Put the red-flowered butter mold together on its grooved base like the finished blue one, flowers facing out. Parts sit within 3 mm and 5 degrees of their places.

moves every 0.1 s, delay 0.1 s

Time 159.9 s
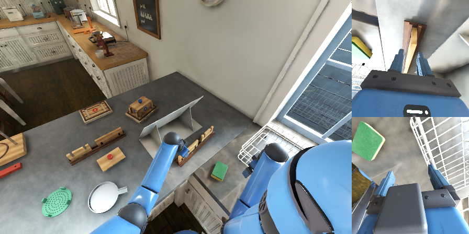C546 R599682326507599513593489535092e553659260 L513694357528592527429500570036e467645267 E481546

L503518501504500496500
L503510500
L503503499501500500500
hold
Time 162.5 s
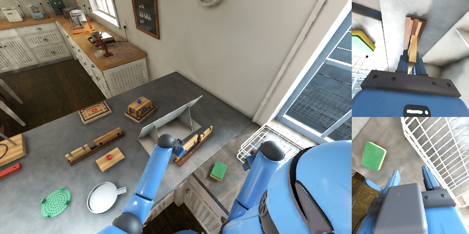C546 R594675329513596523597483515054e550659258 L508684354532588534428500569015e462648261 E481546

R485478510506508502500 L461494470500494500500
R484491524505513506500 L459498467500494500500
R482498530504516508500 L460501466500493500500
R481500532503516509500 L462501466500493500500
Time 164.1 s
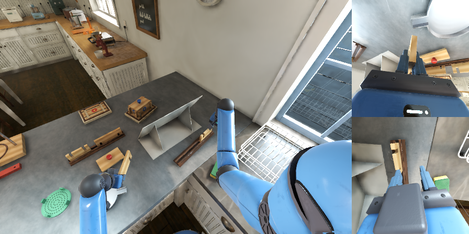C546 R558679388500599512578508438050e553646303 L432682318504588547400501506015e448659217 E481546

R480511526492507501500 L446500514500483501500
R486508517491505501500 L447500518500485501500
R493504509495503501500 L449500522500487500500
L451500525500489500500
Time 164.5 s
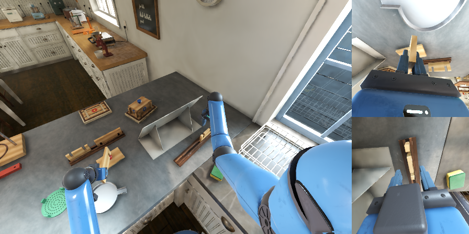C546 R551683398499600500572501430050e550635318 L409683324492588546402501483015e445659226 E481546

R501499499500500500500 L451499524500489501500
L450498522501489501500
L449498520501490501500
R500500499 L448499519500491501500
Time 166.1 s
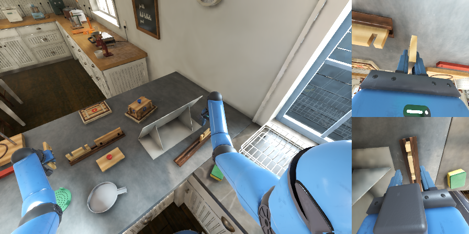C546 R551683398499600500572500430050e550634319 L328693342471588536422500437015e402634265 E481546

L501513500
hold
L500499500
hold
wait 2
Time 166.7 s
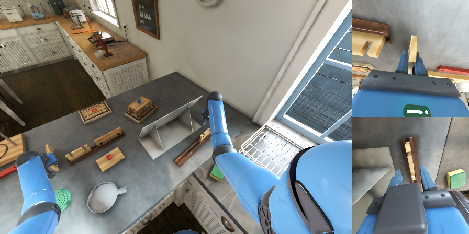C546 R551683398499600500572500430050e550634319 L327698342471588537422500437015e401633265 E481546

L499499500
L498499500
L498499500
hold
hold
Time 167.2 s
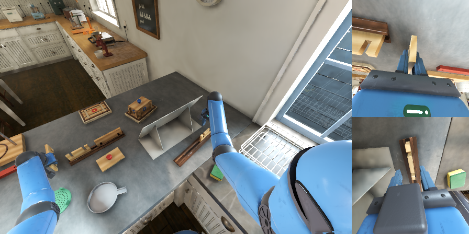C546 R551683398499600500572500430050e550634319 L327698342471588537422500437015e401633266 E481546

hold
L501503500500499500500
L502508499
L502511499
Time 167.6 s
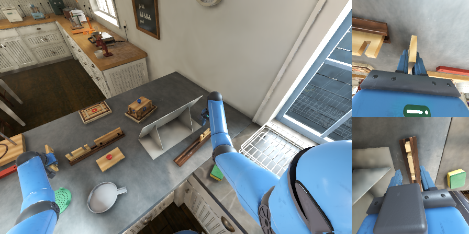C546 R551683398499600500572500430050e550634319 L327699342470588536423500437015e401632266 E481546

L502511499500500500520
L501506500
hold
hold
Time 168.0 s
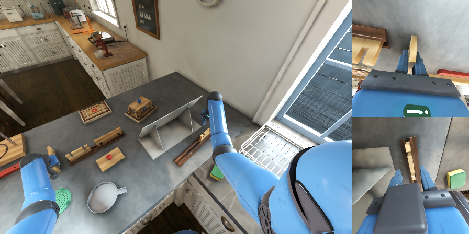C546 R551683398499600500572500430050e550634319 L327703342470588536423500437024e400632266 E481546

hold
hold
L500498500
L500490500
L500479499
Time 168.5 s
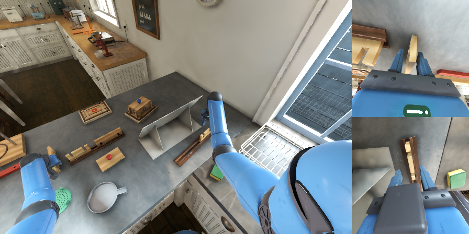C546 R551683398499600500572500430050e550634319 L327703342470588536423500437035e400632266 E481546

L500468499
L501460500500501500500
L507460503499506500500
L513466506498513499503
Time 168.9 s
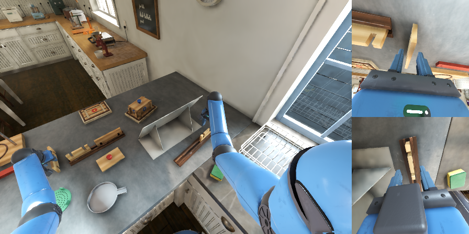C546 R551683398499600500572500430050e550634319 L328690342470588537422500437035e402634265 E481546

L521481509497523498500
L527495512496530498505
L531502512495533498500
L531502510494533498500
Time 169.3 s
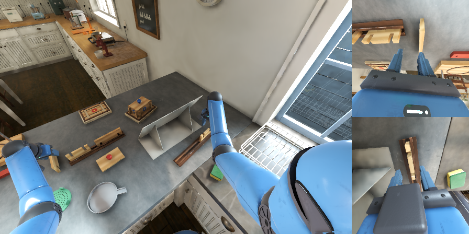C546 R550683398499600500572500430050e550634319 L336681346484590540406499465040e402633266 E481546

L530501509494533499500
L530501507495533500504
L530501506495533501500
L530502506495533501500
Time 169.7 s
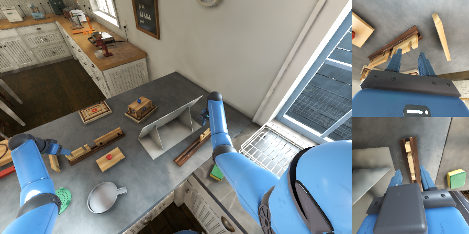C546 R551683398499600500572500430050e550634319 L350682350505594534401500515044e401629271 E481546

L529502505495533502500
L529502504496533503504
L528502503496533503500
L528502502496533504500
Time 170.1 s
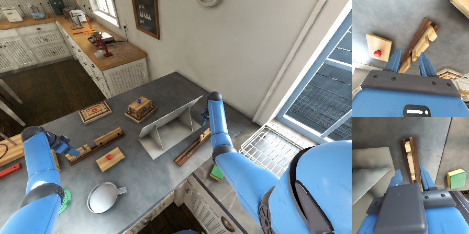C546 R551683398499600500572500430050e550634319 L363683352516596522421499562048e403625277 E481546

L527501502497533504500
L526501502497532504504
L526502502498532505500
L526502501499533505500
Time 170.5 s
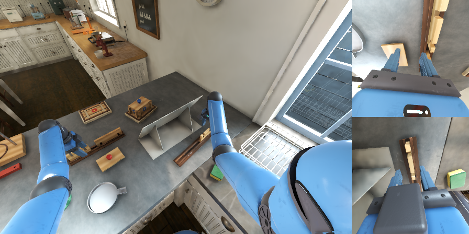C546 R551683398499600500572500430050e550634319 L375684354518598507461500592052e408623282 E481546

L526502500500533505500
L525501501500533505504
L525502500500533505500
L525501500501532505500
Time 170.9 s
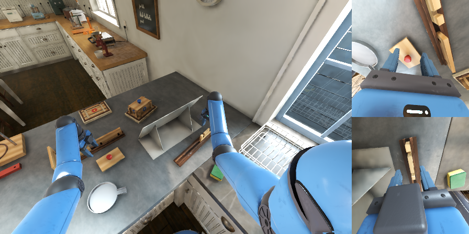C546 R551683398499600500572500430050e550634319 L386685354511599499512500599056e416627283 E481546

L525502500502532505500
L523502500503531504503
L520502499503527503500
L515501499502521503500
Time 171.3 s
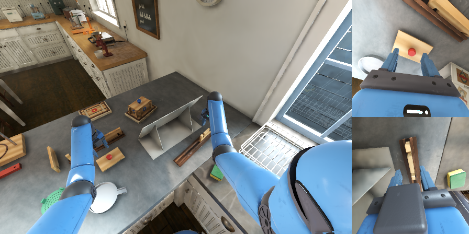C546 R550683398499600500572500430050e550634319 L397685354503600498557500582059e424633281 E481546

L508500500501511501500
L503500500500503500500
hold
L500500500500500500500
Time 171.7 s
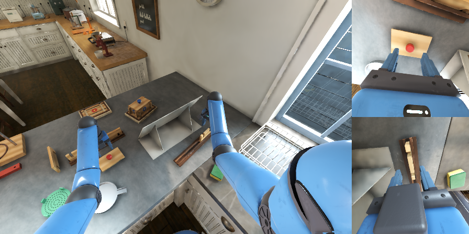C546 R550683398499600500572500430050e550634319 L401686354500600500573500569059e427635279 E481546

R500501500500500500497 L500501500500500500496
R500507499 L501509499
R501514499 L501519498500500500490
R501522499500501499500 L501527498
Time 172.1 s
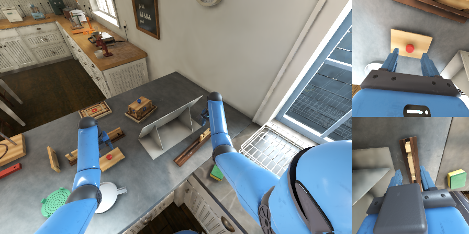C546 R550685398499600500572500430050e550634319 L402688354500600500573500569059e427636279 E481546

R501528499500501499488 L501530498501500499492
R500528499 L501528499
R500525499501500500495 L500522499500500500500
R500521500 L500511500
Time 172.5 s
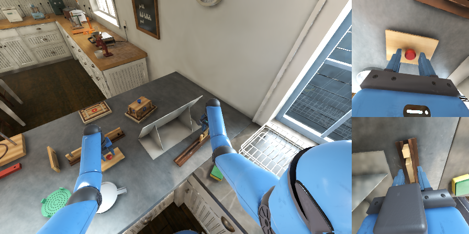C546 R551696398500600499571499430037e550635318 L402700354501600500573499569046e427637278 E481546

R500516500
R500508500
hold
hold
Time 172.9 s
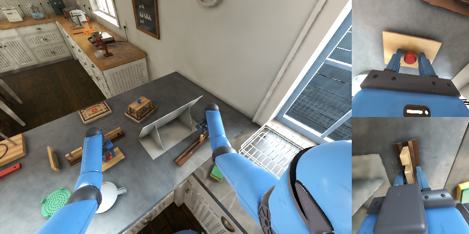C546 R551703398500600500571500430032e550635318 L402703354500600500573500569046e427636278 E481546

R500499500500500500468 L500500500500500500460
L500500500500500500460
L500500500500500500460
hold
hold
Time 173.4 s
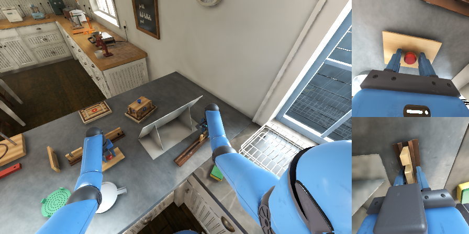C546 R551703398500600500571500430026e550635318 L402703354500600500573500569039e427636278 E481546

L500499499500500500468
hold
hold
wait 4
R500490499 L500489500
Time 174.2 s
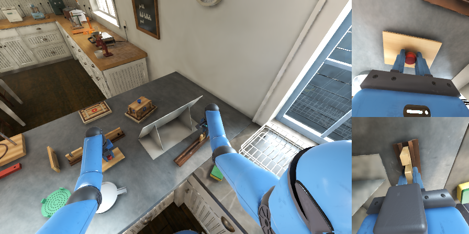C546 R551703398500600500571500430015e550635318 L402703354500600500573500569029e427636278 E481546

R500479499 L500478500
R500469499 L500468500
R498462498 L500461499
R491462491 L499457497500500501500
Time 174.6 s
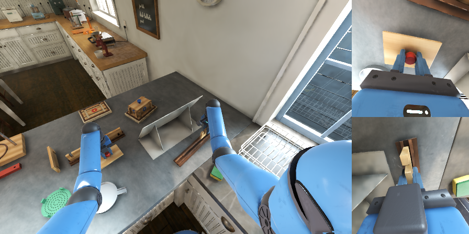C546 R551693397500600500571500430015e550636317 L402693354500600500573500569029e428637278 E481546

R482466482 L496459493500499501500
R474476472501500500500 L489467482501496500500
R468486466503500500500 L481477469502493500500
R466491462505500501500 L478489459504491501500
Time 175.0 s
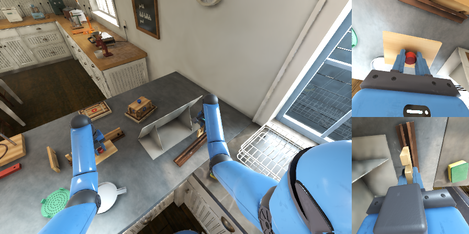C546 R542680388500600502571502430015e546640311 L398677348499600502570499572029e426638275 E481546

R466492461506500501500 L477497455505490502500
R466494461506500502500 L479500453505490503500
R466496462506500502500 L482501453506490503500
R466498463505500503500 L485501452505490503500
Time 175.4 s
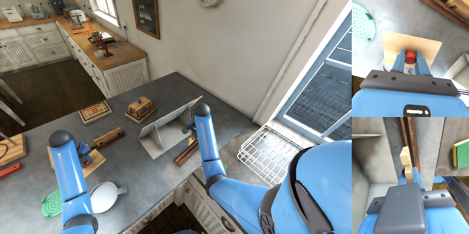C546 R527677372498599512571510430015e542650295 L389675329495599510558495581029e427648261 E481546

R466499463503500503500 L486501452504489503500
R467500461502500503500 L489501451504489503500
R468500460502500503500 L492501450504489502500
R469500458501500504500 L494501449503489502500
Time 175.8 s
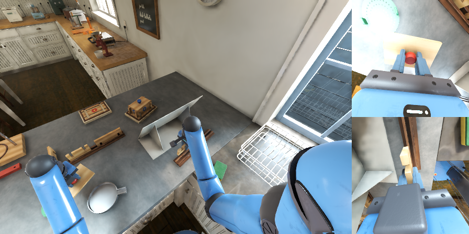C546 R512676355494598517570516431015e540656280 L384676307489598516545491589029e431655243 E481546

R470500457500500504500 L497500449501489501500
R472501457500499503500 L501500450501488501500
R473501457499499503500 L504501454501489501500
R473500456498500504500 L505501462500491500500
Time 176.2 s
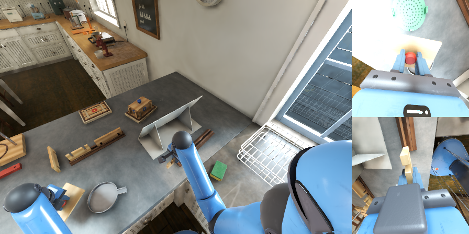C546 R499676336490598519570521432015e542658268 L383676285484597517528488595029e440659228 E481546

R473500456498500504500 L504501472499493500500
R476501457498499503500 L502501485499496500500
R480501459498499503500
R485500467498500503500 L500500500
